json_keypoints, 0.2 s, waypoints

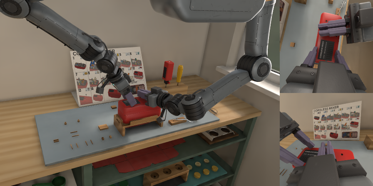R 253 52 173, 94 30 -16, 31 -95 3, 8. L 228 120 164, 2 -50 -87, -100 -5 0, 60. Base. Camera -599 491 642, 80 -41 -44, -42 -91 7
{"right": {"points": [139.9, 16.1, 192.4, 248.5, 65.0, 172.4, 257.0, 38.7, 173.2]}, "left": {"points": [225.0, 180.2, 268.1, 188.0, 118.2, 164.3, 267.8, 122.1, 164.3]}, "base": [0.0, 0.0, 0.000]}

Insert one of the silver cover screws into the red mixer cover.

{"right": {"points": [140.0, 16.0, 189.6, 249.7, 61.5, 169.7, 256.0, 42.0, 170.2]}, "left": {"points": [224.9, 180.0, 266.5, 187.9, 118.3, 162.5, 267.7, 122.0, 162.6]}, "base": [-0.1, 0.1, 0.000]}
